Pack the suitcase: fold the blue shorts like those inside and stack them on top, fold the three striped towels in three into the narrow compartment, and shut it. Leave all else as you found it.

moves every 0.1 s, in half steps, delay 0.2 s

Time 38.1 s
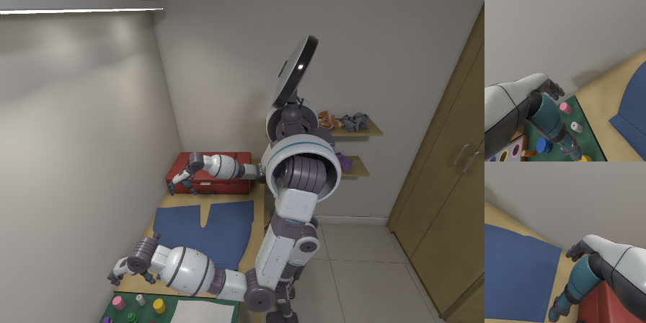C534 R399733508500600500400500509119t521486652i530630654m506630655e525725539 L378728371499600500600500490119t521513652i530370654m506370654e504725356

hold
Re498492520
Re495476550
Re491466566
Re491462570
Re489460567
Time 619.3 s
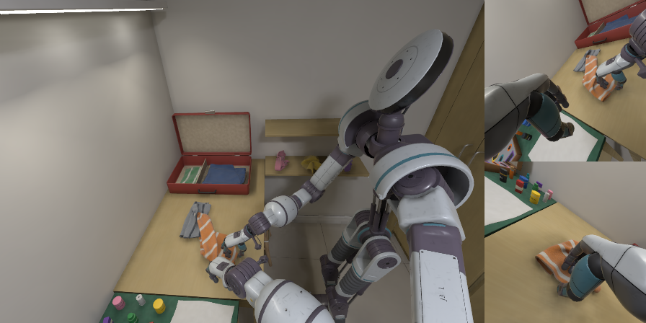C534 R478761417493600500401493510033t521532653i530584655m506585654e591728493 L472715359493600506576509435038t522471653i530413655m506413654e575645260

R493508503i500493500m500495500
R493508503501500504500t501506500i500495500m500495500
R493508503t501507500i500495500m500495500
R493508503501500504500t500507500i500494500m500495500
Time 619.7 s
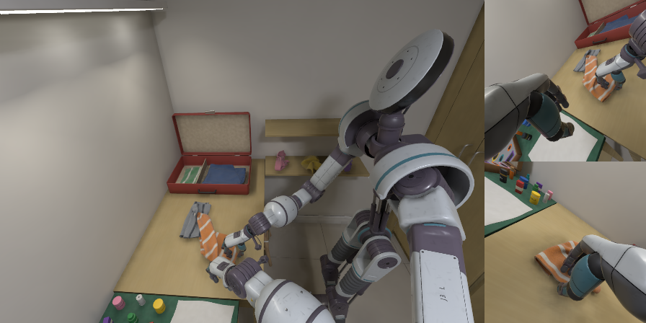C534 R477761417493600500401493509025t521533654i530576655m506579655e591728493 L472715359493600506576509435038t522471653i530413655m506413654e575645260

R491510502t501508499i500495500m500495500
R493510503501500504500t500509499i500494500m500495500
R493510503t501509499i500494500m500495500
R493510503i500494500m500495500
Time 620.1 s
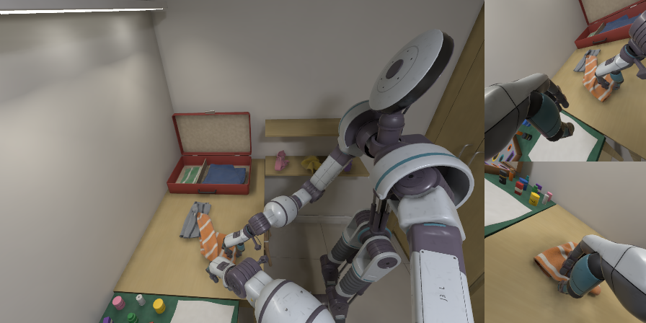C534 R476761417491600500401491509013t521538654i530569655m506572655e591728493 L472715359493600506576509435038t522471653i530413655m506413654e575645260

R491510502t500507500i500493499m500494500
R493510503t500506500m500494500
Rt500507500i500496499m500494500
Rt500510499m500494499
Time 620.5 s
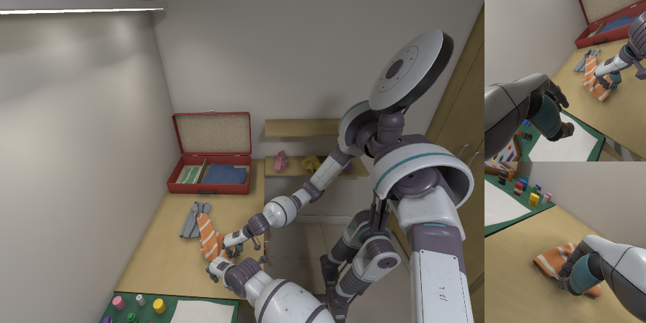C534 R475761417490600500401490509002t521542654i530563655m506566655e591727493 L472715359493600505576509435038t522471653i530413655m506413654e575645260

Rt500511498
Rt500512498
Rt501517495i499492497m500495497
Rt503526491i499485494m501491496
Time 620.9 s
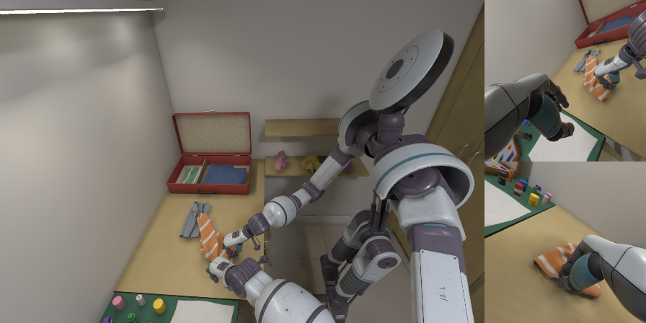C534 R475761417490600500401490509000t521544655i530563655m506563656e591727493 L472715359493600506576509435038t522471653i530413655m506413654e575645260

Rt504534486i499480491m501488494
hold
hold
Rm502490495
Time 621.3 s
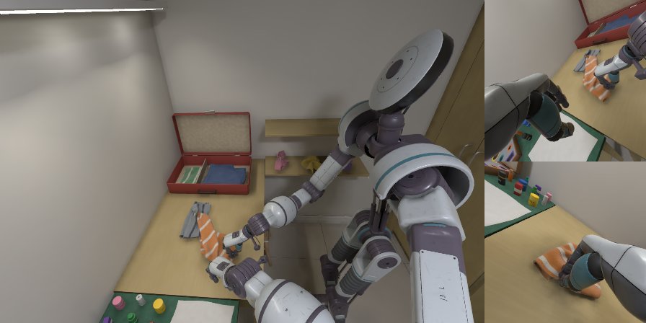C534 R475761417490599500401490509000t519547654i528560654m504562655e591727493 L472715359493600506576509435038t522471653i530413655m506413654e575645260

hold
R499504504e497496505
R499492504e494496507
R500476502e491496504
R500458500
R500444500500500498500
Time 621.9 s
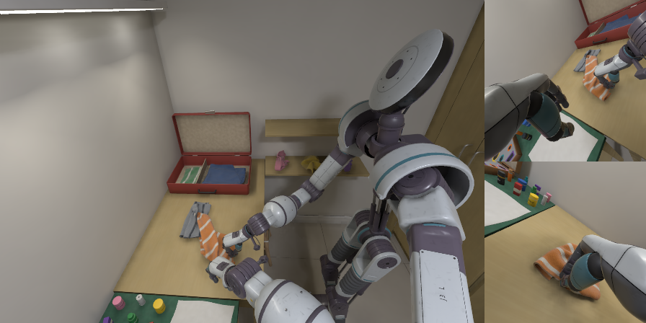C534 R475760418490599501401490509000t519547654i527560654m505562655e590727494 L472715359493600506576509435038t522471653i530413655m506413654e575644260

R500438502499500494500e471486502
R499438506500500492500e450472522
R498436510500500492500e447468527
R498436510500500490500e457476511
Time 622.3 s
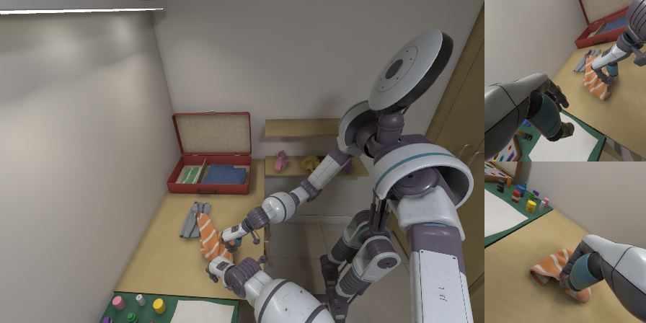C534 R475747418492600500401492509000t519547654i527560654m505562655e583724496 L472715359493600506576509435038t522471653i530413655m506413654e575644260

R498438508500500490500e464482498
R500436508500500492500e468484497
R500436508e472484498
R500436508e474484498
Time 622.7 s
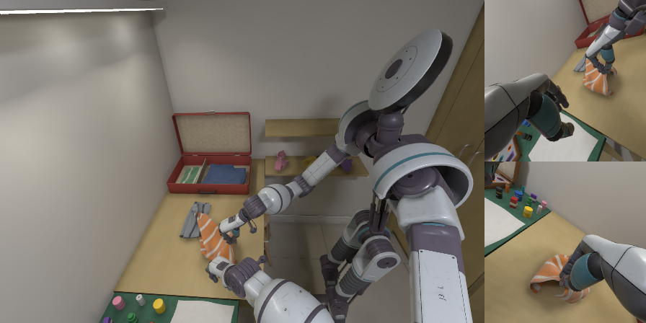C534 R475735420497600500400497509000t519547654i527560654m505562655e577720498 L472715359493600505576509435038t522471653i530413655m506413654e575644260

R502438511e473484500
R502442511e475486501
R500446510e476486499
R500456508500500498500e480486500
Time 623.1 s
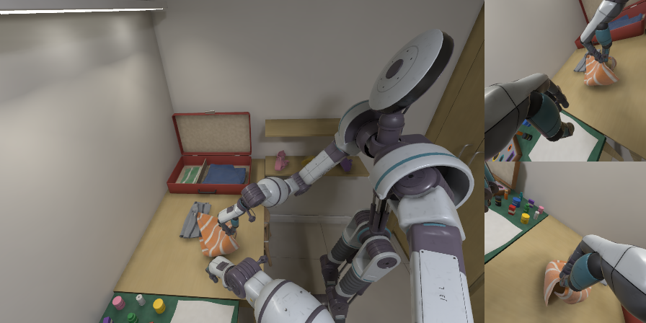C534 R475720422499600500400499509000t519547654i527560654m505562655e570716498 L472715359493600506576509435038t522471653i530413655m506413654e575645260

R501468506
R501480504 L500502500
hold
hold
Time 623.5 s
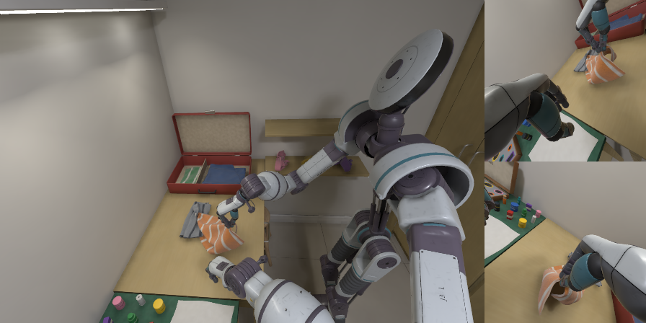C534 R475711424499600500400499509000t519547654i527560654m505562655e567714498 L472715359493600506576509435038t522471653i530413655m506413654e575644260

R500500500
hold
hold
hold
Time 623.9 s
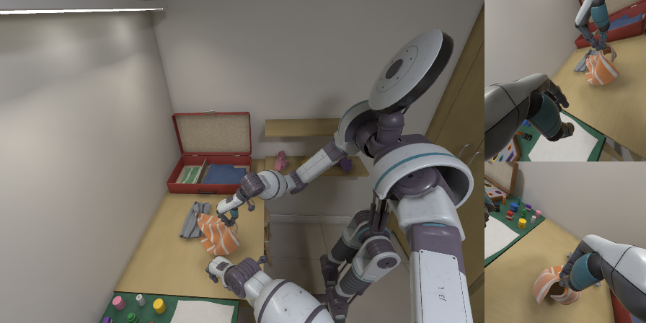C534 R475710424499600500400499509000t519547654i527560654m505562655e567714498 L472715359493600506576509435038t522471653i530413655m506413654e575644260

hold
hold
hold
hold
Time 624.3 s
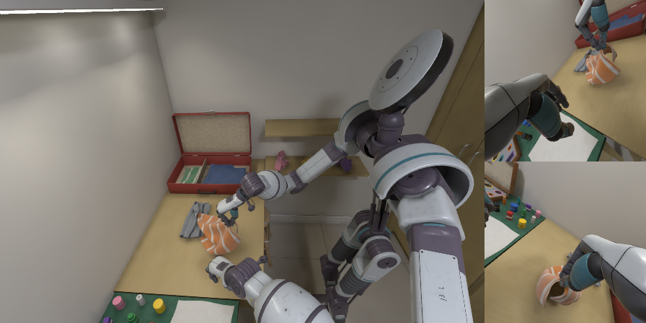C534 R475710424499600500400499509000t519547654i527560654m505562655e567714498 L472715359493600506576509435038t522471653i530413655m506413654e575644260

hold
hold
hold
hold
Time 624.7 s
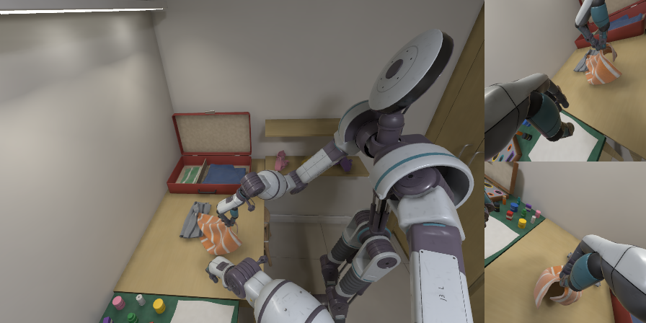C534 R475710424499600500400499509000t519547654i527560654m505562655e567714498 L472715359493600506576509435038t522471653i530413655m506413654e575644260

hold
hold
hold
hold
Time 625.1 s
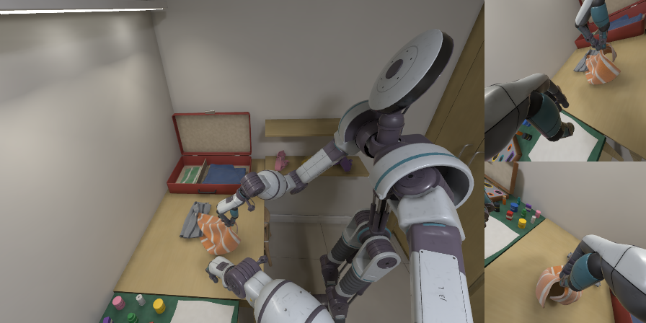C534 R475710424499600500400499509000t519547654i527560654m505562655e567714498 L472715359493600506576509435038t522471653i530413655m506413654e575644260

hold
hold
hold
R502512500
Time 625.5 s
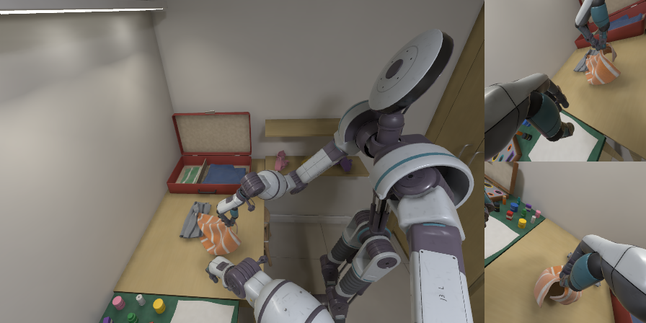C534 R475710424499600500400499509000t519547654i527560654m505562655e567714498 L472715359493600506576509435038t522471653i530413655m506413654e575644260

R504524501
R506536501
R506542501
R508550502
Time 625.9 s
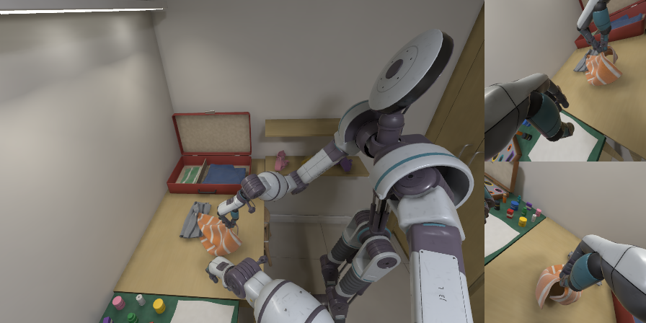C534 R476715424500600500400500509000t519547654i527560654m505562655e569715499 L472715359493600506576509435038t522471653i530413655m506413654e575645260

R512556503
R515556505
R518554510e534514522
R519546523
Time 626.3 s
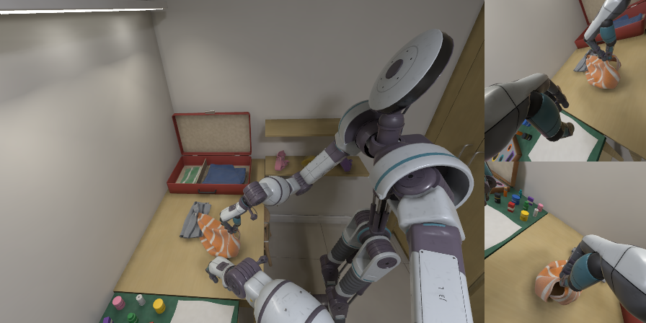C534 R478727425500600500400500509000t519547654i527560654m505562655e576719500 L472715359493600506576509435038t522471653i530413655m506413654e575645260

R521540533
R519530543
R521528546
R522526548
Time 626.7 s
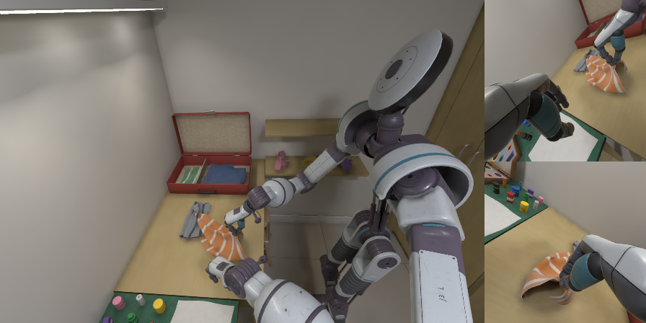C534 R483735432499600500400499509000t519547654i527560654m505562655e585721508 L472715359493600506576509435038t522471653i530413655m506413654e575645260

R522526548
R520526548
R522526546e537494543
R522528546e537492543
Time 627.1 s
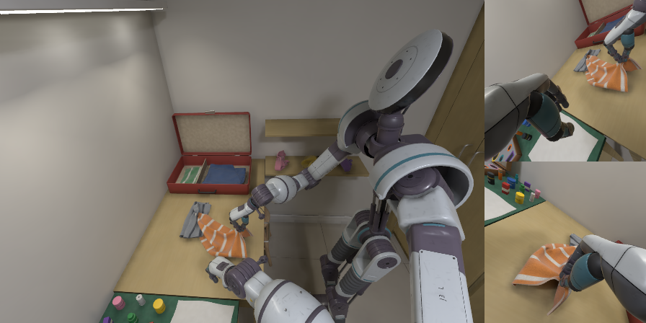C534 R487741442499600500400499509000t519547654i527560654m505562655e594721517 L472715359493600506576509435038t522471653i530413655m506413654e575645260

R522526546e540492542
R522526546
R522524546
R522526546
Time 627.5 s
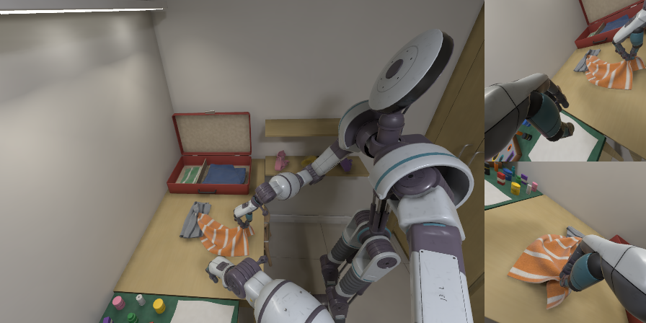C534 R492747452499600500400499509000t519547654i527560654m505562655e602720526 L472715359493600506576509435038t522471653i530413655m506413654e575644260

R522526548
R522524550
R520522548
R517520543
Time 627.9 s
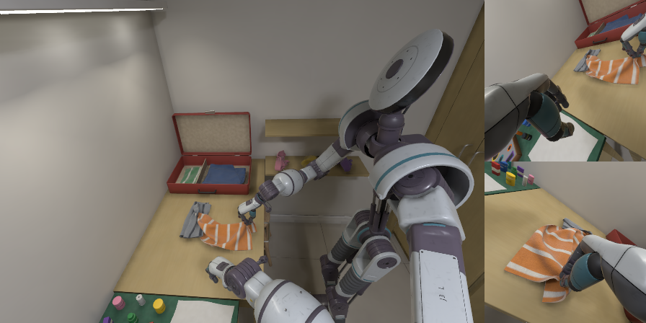C534 R497752463499600500400499509000t519547654i527560654m505562655e611717534 L472715359493600506576509435038t522471653i530413655m506413654e575644260

R514516538
R512514527
R508510520e512488521
R504504509
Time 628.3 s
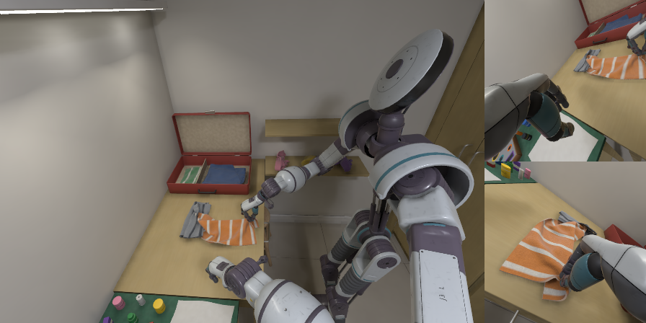C534 R500756471499600500400499509000t519547654i527560654m505562655e618715540 L472715359493600506576509435038t522471653i530413655m506413654e575644260

R501500504
hold
hold
hold
hold
